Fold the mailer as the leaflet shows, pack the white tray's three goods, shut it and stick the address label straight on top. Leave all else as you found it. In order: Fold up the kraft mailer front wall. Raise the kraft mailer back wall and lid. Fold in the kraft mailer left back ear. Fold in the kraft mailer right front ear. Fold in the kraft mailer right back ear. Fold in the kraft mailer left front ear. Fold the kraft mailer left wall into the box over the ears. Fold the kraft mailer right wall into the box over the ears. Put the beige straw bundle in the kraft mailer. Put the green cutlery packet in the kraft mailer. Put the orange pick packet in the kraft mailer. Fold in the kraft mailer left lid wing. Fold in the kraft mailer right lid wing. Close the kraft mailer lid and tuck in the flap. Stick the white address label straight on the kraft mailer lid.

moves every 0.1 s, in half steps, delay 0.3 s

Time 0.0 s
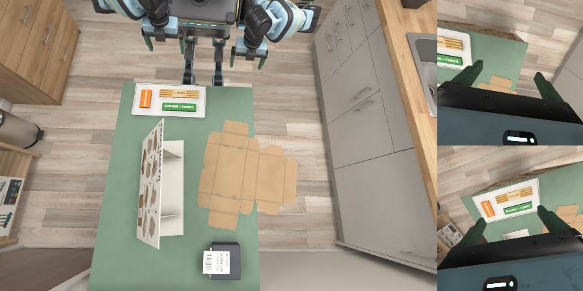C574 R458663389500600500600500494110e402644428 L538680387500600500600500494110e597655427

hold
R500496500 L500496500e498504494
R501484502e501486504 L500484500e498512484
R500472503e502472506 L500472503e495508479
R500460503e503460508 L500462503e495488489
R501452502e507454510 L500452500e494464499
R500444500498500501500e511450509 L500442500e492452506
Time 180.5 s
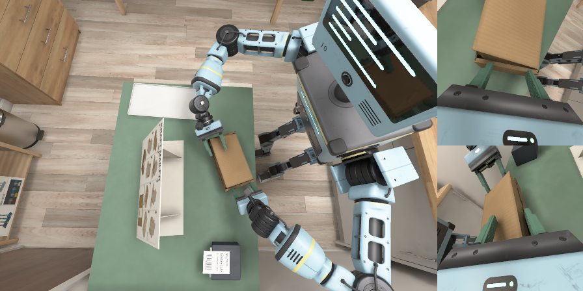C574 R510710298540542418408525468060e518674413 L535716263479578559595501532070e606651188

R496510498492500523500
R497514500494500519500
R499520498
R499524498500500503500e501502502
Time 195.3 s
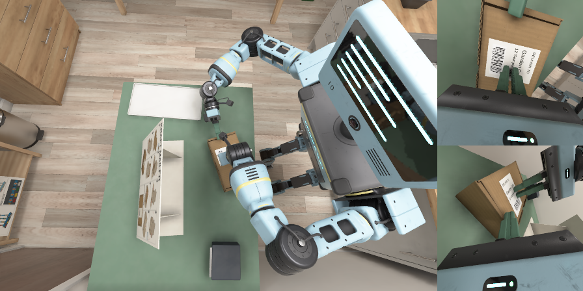C574 R512714315525535410486409461000e548683423 L521715297496599516595498532007e548633221

L489506523
L496506505
L505506486
L511506470
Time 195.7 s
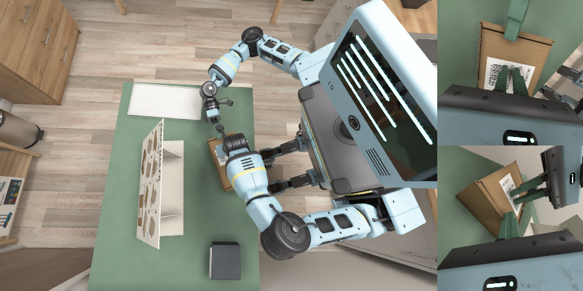C574 R512714315525534410486409461000e548683423 L518715304496598517595498532027e546635227

L512506459
L513506456497500500500
L512506455
L511506457497500500532
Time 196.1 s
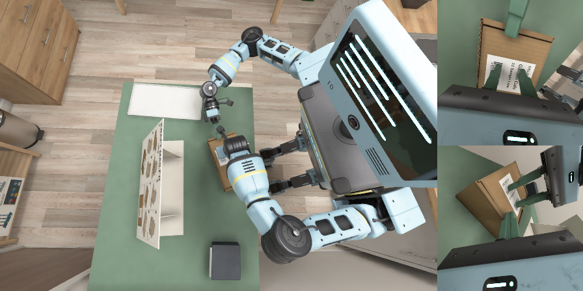C574 R512714315525534410486409462000e548684423 L520715300496598518595498533037e547634222

L506506471
L500506490
L497506512
L493506527e492498533
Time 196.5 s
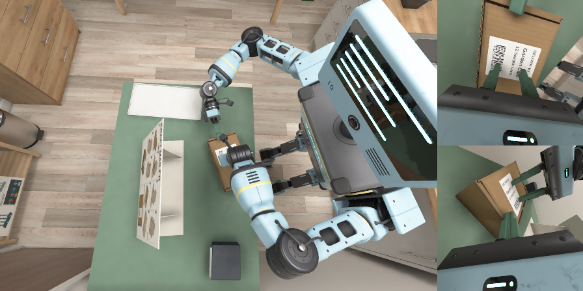C574 R512714315526534410486409461000e548683423 L522715293495598518594498533063e549633216

L485506538
L482506540
L484506539
L484506536
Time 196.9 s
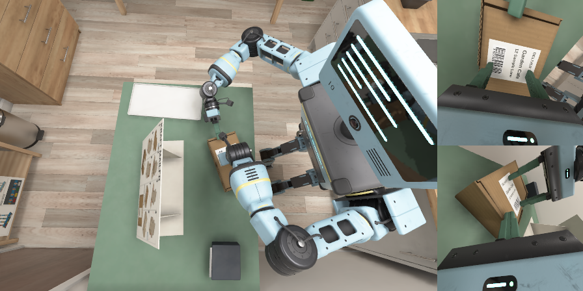C574 R512714315525535410486409461000e548683422 L521715297497599517595498532070e548633221

L488506524
hold
hold
hold
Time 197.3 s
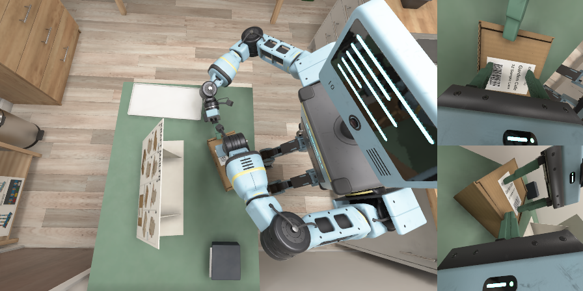C574 R511714315525535410486409461000e548683423 L519715304497599517595497532070e546635227

R499494498 L496484501
R500468503504500499540 L496460495
R495448523503502498540 L506440471501500502500
R493448545505504494540 L519432444504500502500
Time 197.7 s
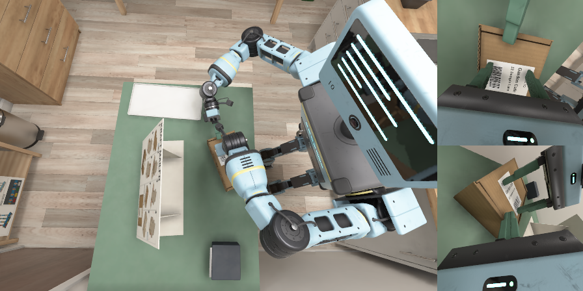C574 R511713315525535410486409460000e548683423 L518714305497598517595497532070e546635227

R491454556508508484535 L526436430507500503500
R489460560510510476500 L526442422510500503500e547466405
R490470564510512473500 L526448420511500502500
R491472566511512475500 L528448416511498502500
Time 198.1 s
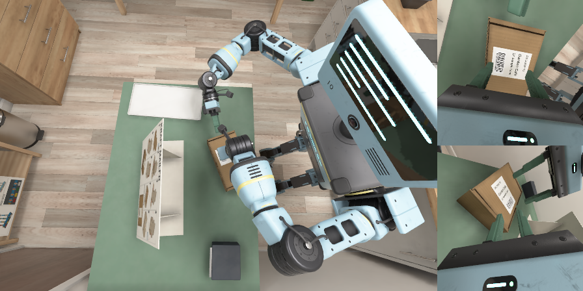C574 R510702324524538411479412457044e551676428 L522700294495598520595498533070e552627214

R491472566511512475500 L530448415510500503500
R493476559510512476500 L527454421508500501500
R497486537507506485500 L515472452506500501500
R499496513 L504492485
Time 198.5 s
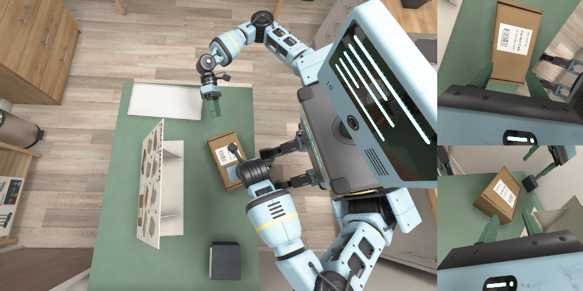C574 R507695340524541412456424453050e556670433 L529687274492595529595498533070e565624192

R498502501499500498500
hold
R500502500
hold
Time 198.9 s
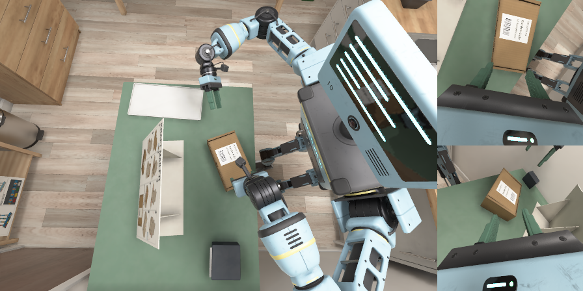C574 R507694343524541412451427453050e558668434 L530684270491595531595498533070e571624185

hold
hold
hold
hold
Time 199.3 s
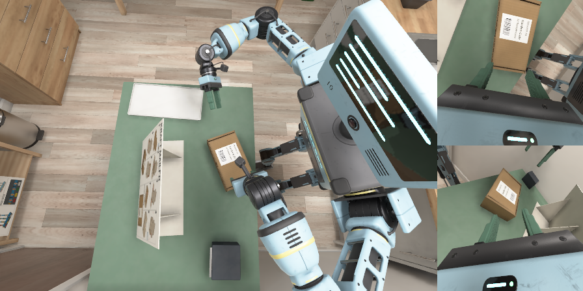C574 R507694343524541412452426453050e558668434 L530684270491595530595498533070e571624185

hold
hold
hold
hold
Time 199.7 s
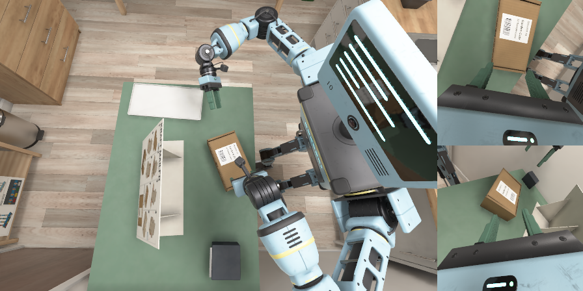C574 R507694343524541412452426453050e558668434 L530684270491595530595498533070e571624185

hold
hold
hold
hold
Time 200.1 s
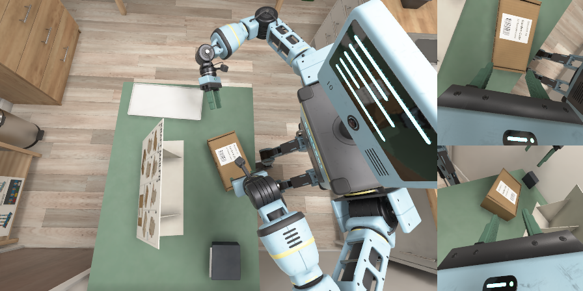C574 R507694343524541412452426453050e558668434 L530684270491595530595498533070e571624185

done
